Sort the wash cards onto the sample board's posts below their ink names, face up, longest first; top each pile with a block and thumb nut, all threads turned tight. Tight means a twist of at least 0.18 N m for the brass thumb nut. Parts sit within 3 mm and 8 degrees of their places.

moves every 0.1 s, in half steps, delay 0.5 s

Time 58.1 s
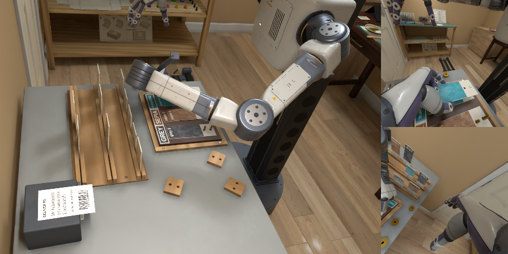C542 R490635520500600500405500470096t515488623i521606624m504606625r487607622l472604602e509601610 L517669478563575519529500404033t515486624i515421625m506456566r490458559l478460554e567642420

L500512502
hold
L500500500
hold
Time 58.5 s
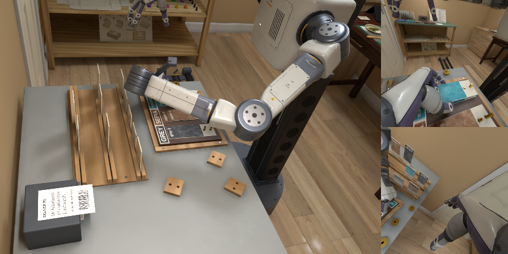C542 R490635520500600500405500470096t515488623i521606624m504606625r487607622l472604602e509601610 L517673478565574519529500404033t515486624i515421625m506456566r490458559l478460554e567643421

Lt500495500i500505500
Lt500498500i500502500
Lt500501500i500499500
L500494500t500503500i500497500
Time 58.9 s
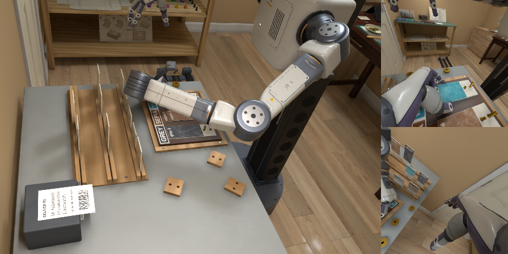C542 R490635520500600500405500470096t515488623i521606624m504606625r487607622l472604602e509601610 L517676478565574519529500404033t515486625i515421625m506456566r490458559l478460554e567644422

L498484500500500502500t500505500i500495500
L496474498499500506500t500505500i500495500m500501504r500500502l500500502
L493466493497500510500m500501505l501502503
L475452477493500525500m500500505
L451438458487500543500m500500504r500500502l501501503e495450473
L434440442484500554500e498444470
L431450438481500560500r500500502
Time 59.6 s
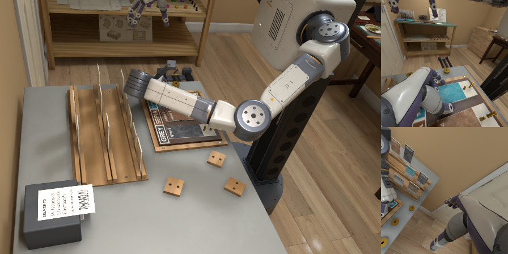C542 R490635520500600500405500470096t515488623i521606624m504606625r487607622l472604602e509601611 L517675478565574519529500404037t515489625i514417625m506456566r490458559l478460554e567644422

L429462437480500564500m500500501r500500502
L431468440481500562500l500499501
L431474440480500564500
L433478440480500564500r500501501
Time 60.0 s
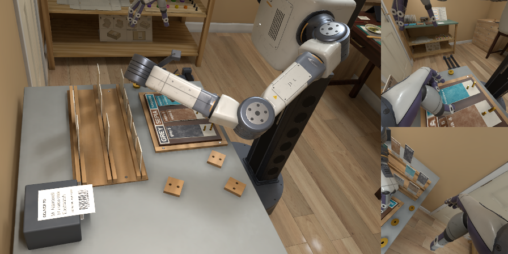C542 R490635520500600500405500470096t515488623i521606624m504606625r487607622l472604602e509601611 L510666473550585515529500404042t515492625i515414625m506456572r490459562l479462557e567638418

L431484440480500564500
L429486439480500564500
L425492437481500562500e526512485
L423494437481500562500
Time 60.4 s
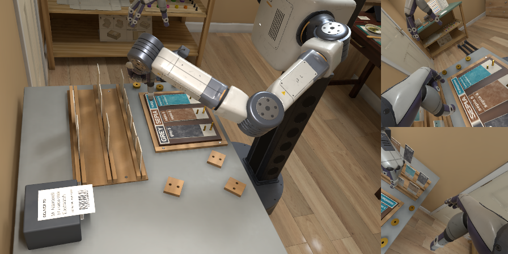C542 R490635520500600500405500470096t515488623i521606624m504606625r487607622l472604602e509601611 L494657460508600503529500404042t515493625i515414625m506457574r490459565l479461559e568630413

L426500441484500554500
L435502450487500543500
L454506466491500529500
L468508478494500519500
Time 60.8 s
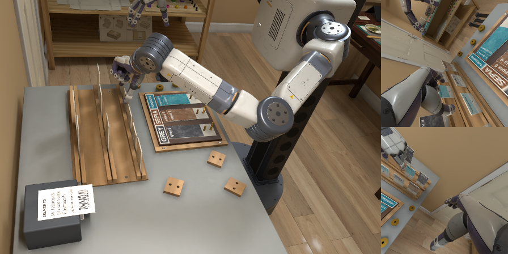C542 R490635520500600500405500470096t515488623i521606624m504606625r487607622l472604602e509601611 L475653445458590488528500404042t515493625i515414625m506457574r490460566l479461560e575631408

L485508492
hold
hold
L500500500
